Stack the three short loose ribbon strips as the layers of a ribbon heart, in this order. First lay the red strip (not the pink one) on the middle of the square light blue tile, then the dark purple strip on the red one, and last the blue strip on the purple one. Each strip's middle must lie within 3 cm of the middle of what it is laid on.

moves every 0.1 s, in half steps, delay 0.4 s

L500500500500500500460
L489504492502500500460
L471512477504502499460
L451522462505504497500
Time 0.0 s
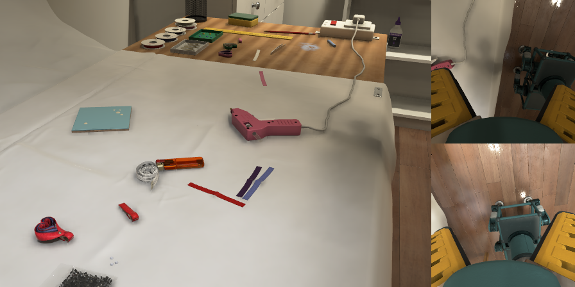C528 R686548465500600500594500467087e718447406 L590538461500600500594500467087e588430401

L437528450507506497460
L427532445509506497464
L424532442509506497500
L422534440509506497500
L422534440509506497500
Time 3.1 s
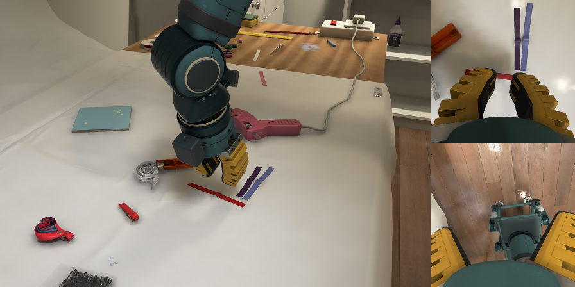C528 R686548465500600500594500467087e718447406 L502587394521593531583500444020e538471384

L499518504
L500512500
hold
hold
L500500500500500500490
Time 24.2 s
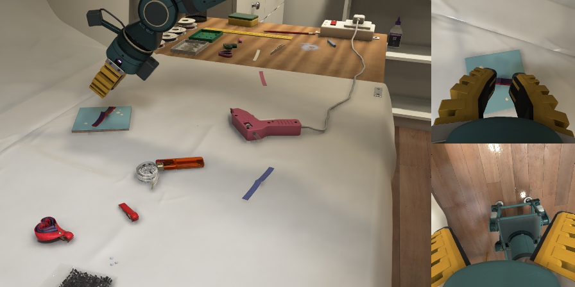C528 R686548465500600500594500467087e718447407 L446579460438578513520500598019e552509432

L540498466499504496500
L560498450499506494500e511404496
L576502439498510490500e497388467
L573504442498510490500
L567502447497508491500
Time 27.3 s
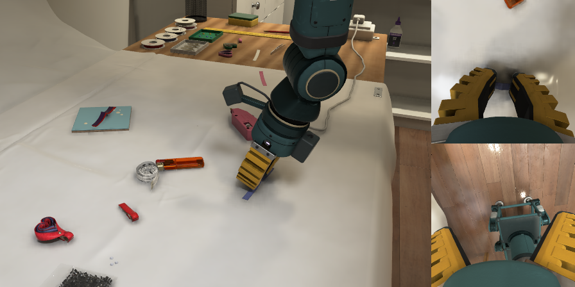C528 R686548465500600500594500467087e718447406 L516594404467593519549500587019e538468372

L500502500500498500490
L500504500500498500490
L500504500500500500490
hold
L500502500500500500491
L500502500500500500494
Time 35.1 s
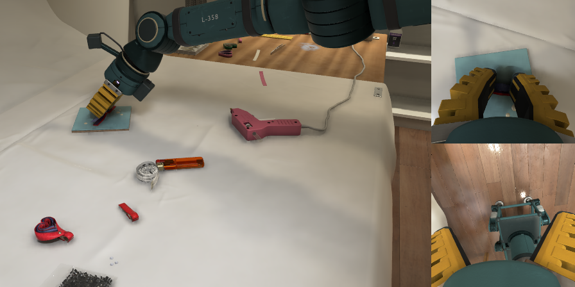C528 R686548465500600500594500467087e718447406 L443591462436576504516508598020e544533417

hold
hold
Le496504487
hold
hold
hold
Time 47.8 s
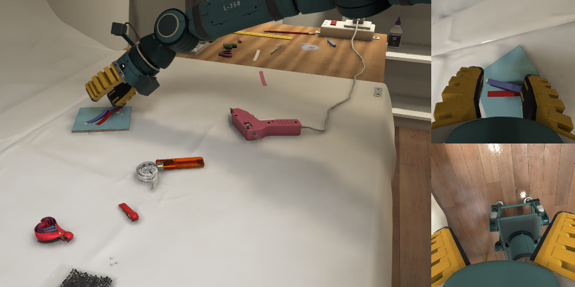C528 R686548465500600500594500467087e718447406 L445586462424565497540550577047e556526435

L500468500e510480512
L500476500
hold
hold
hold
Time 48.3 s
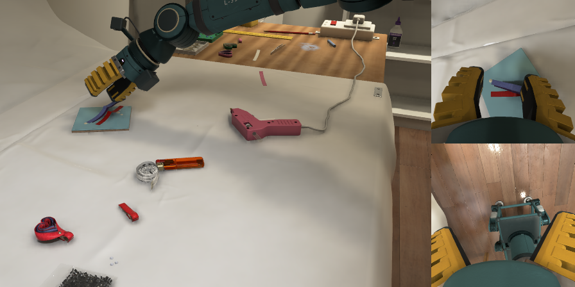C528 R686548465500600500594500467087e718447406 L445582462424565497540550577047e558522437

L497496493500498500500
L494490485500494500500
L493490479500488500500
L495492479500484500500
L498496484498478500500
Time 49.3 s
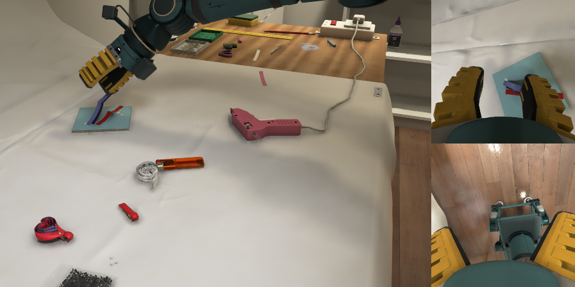C528 R686548465500600500594500467087e718447406 L444578457426566483525549583047e556524435

hold
hold
hold
L500508500509500497500
L498516500517500494500
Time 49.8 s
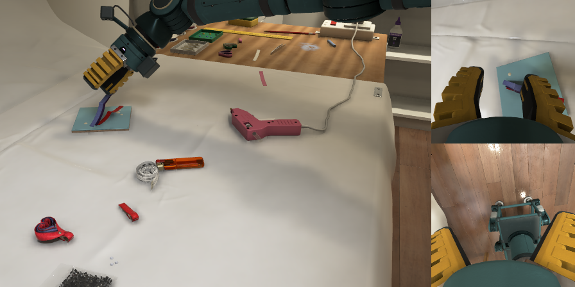C528 R686548465500600500594500467087e718447406 L445578457429566474514550586047e552527430

L498520500522502491500
L498520500522502491500
L500520500522502491500
L500522500520502491500
L500512500513502496500
hold
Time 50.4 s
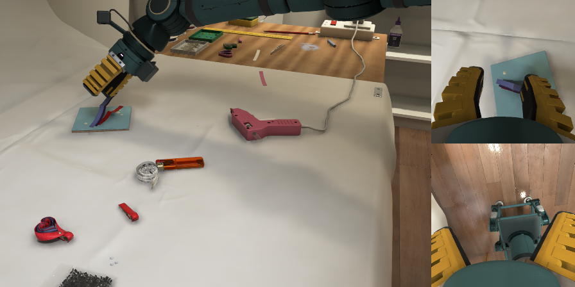C528 R686548465500600500594500467087e718447406 L444581457432572483517537591047e552526431

L500500502
hold
hold
hold
hold
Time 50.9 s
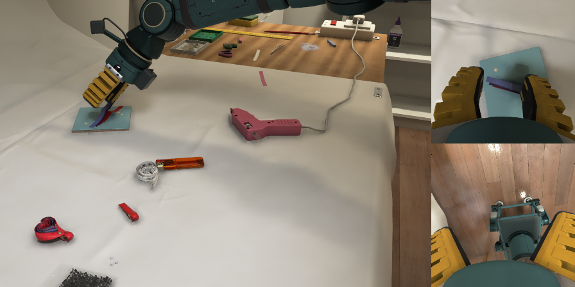C528 R686548465500600500594500467087e718447406 L445584457435576493520526595047e552524431

L500500498e503510505
Le505514505
hold
Le504514501
hold
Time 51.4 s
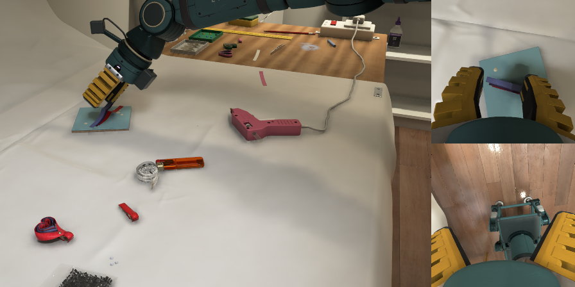C528 R686548465500600500594500467087e718448406 L444585457435576493520526595047e552525431

Le504518501
L500506502505500495500
L499514504514502488500
L497518504520502485500
L499520504520500485500
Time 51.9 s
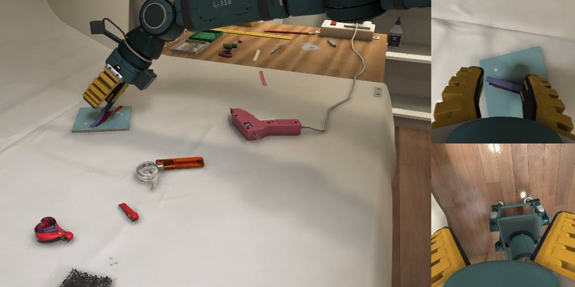C528 R686548465500600500594500467087e718447406 L444585457435576493520526595047e553529431

L499518504520500485500
L497520504521502483500
L500516500516504486500
L503510496509502491500
L506504503
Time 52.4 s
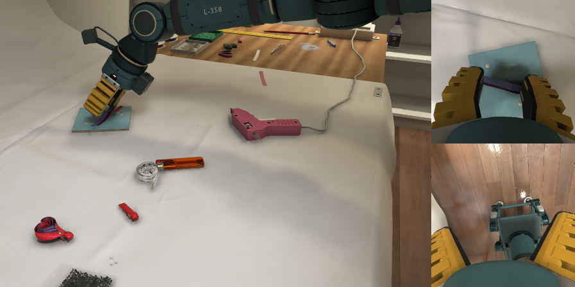C528 R686548465500600500594500467087e718447406 L444589458446584506522507597047e547529423

L502504498500500498500e492506487
hold
L500502498
hold
hold
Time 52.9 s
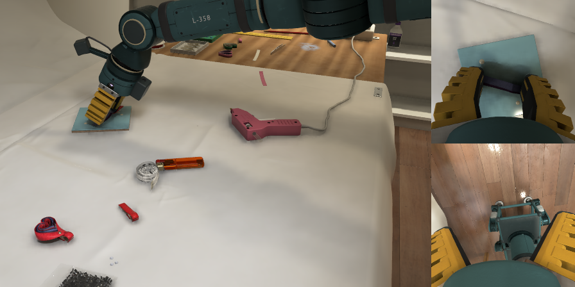C528 R686548465500600500594500467087e718447406 L445592458452587514524497597047e542530415

L498500500502502500492
L493498505503508505500e513498518
L493496507504512513500
L497498508504514515500
L499500504504514515500
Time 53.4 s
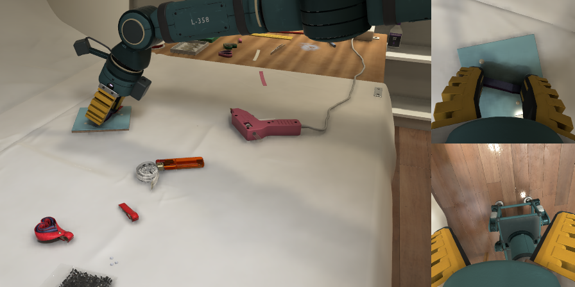C528 R686548465500600500594500467087e718447406 L444592458452586515525497597047e542531414

L498502500502510510500
L500502502
L500502502
hold
hold
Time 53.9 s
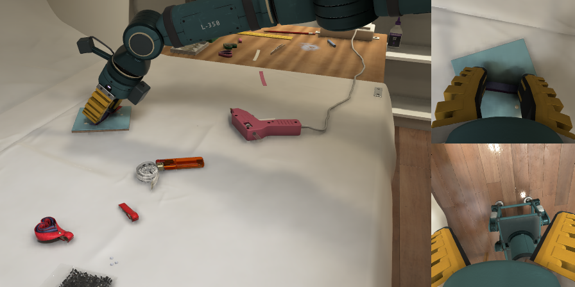C528 R686548465500600500594500467087e718448406 L444592459445580524536497593040e548528425

hold
L500502500
hold
hold
hold
L500502500
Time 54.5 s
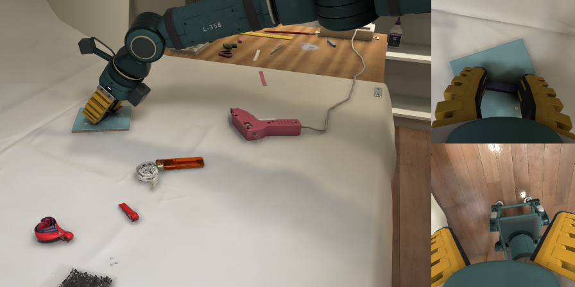C528 R686548465500600500594500467087e718448406 L444592460445580524536497593040e548529425

hold
hold
L502504502500500500503
L501504504
L501504504
hold
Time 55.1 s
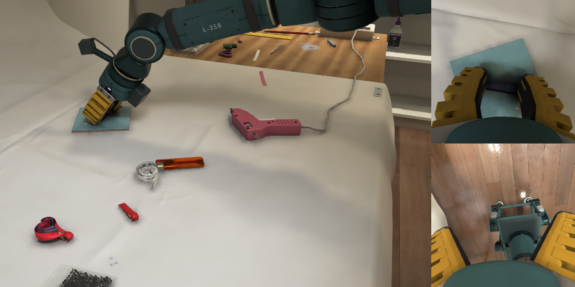C528 R686548465500600500594500467087e718448406 L444592460445580524536497593040e548529425

hold
hold
hold
hold
L501506504500500498505
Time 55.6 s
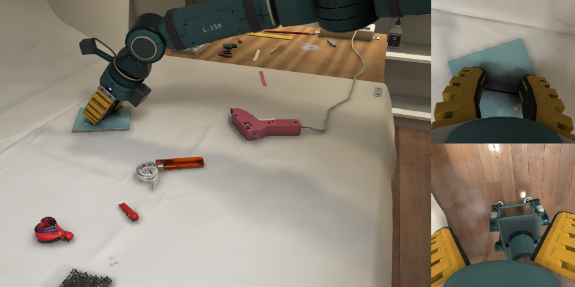C528 R686548465500600500594500467087e718448406 L444592460445580524536497593044e548529425

L501506506
L501506504
hold
hold
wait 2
L501506504500500500506
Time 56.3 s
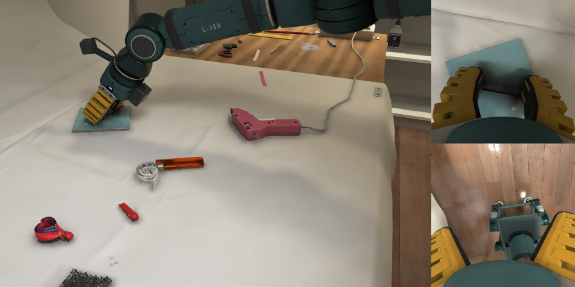C528 R686548465500600500594500467087e718448406 L444593461445580523536498593049e548530424

L501508506
L501508506
hold
hold
hold
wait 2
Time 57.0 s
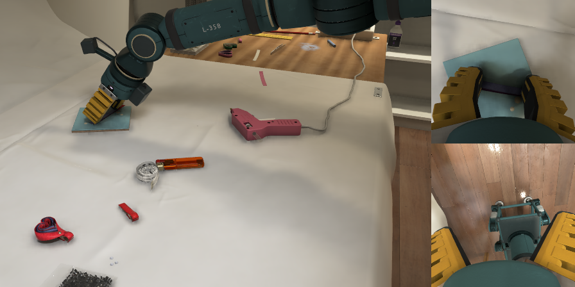C528 R686548465500600500594500467087e718448406 L444593462445580523536498593055e547530424

L502508502502500498506
L501508506
hold
hold
hold
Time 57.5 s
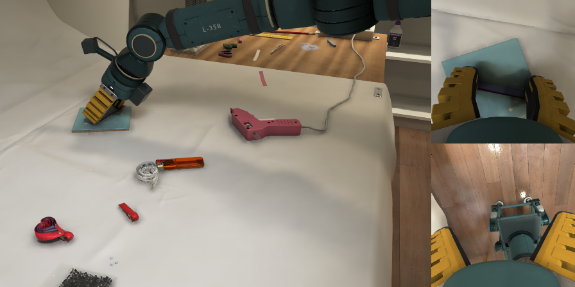C528 R686548465500600500594500467087e718448406 L444593462445580523536498593057e547530424

hold
hold
hold
hold
L500502498
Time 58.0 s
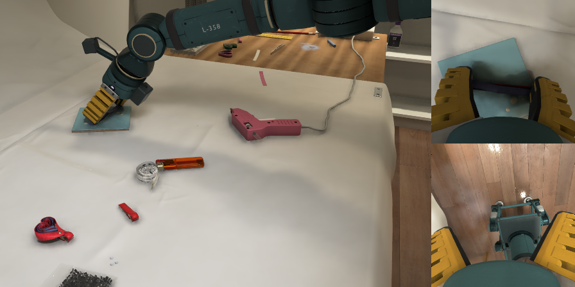C528 R686548465500600500594500467087e718448406 L444593463445580523536498593065e547531423

L500496498
L500490500
L500486502
L500490500
hold
hold
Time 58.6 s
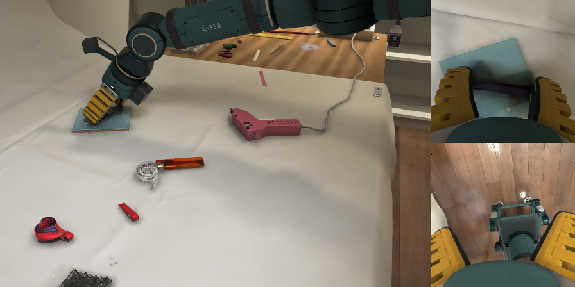C528 R686548465500600500594500467087e718448406 L444592463445580524536497593065e548530424

L502480498500500500522
L505458497
L513438492497500495500
L525430484493500491500
L540432474494498489500
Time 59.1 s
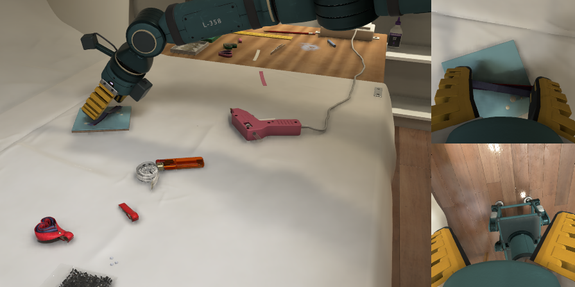C528 R686548465500600500594500467087e718448406 L444589462445580524536497593065e549527426

L556438466492498487500e549428550
L560448463492498487500e548436542
L559460460492498487500e546446533
L550472465494500489500
L536480477495500493500
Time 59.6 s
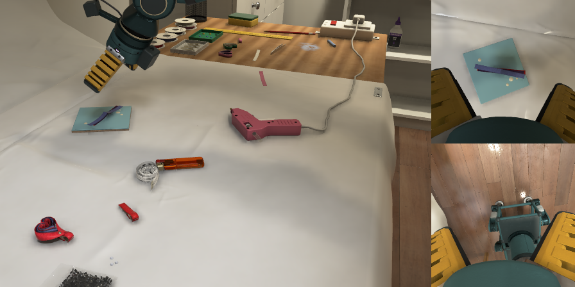C528 R686548465500600500594500467087e718448406 L453572457452585520536498593087e558509439

L518490487497498495500
hold
L500500500498500498500
hold
hold
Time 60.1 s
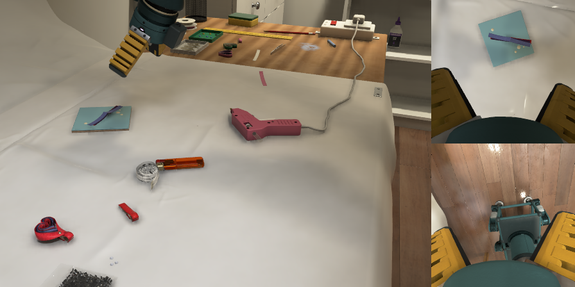C528 R686548465500600500594500467087e718448406 L465565450458589516535500594087e566498444

hold
hold
hold
hold
hold
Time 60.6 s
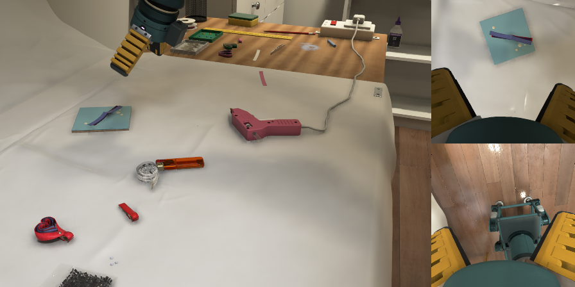C528 R686548465500600500594500467087e718447406 L465565450459590515535500594087e566498444

hold
hold
hold
hold
hold
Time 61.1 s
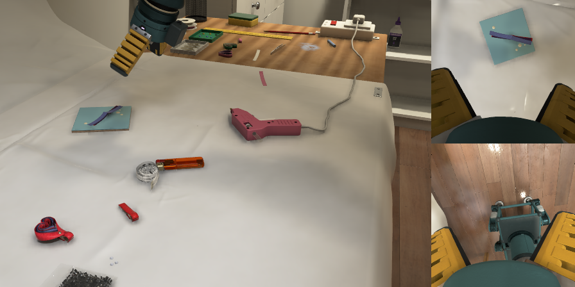C528 R686548465500600500594500467087e718447406 L465565450459590515535500594087e566498444

done
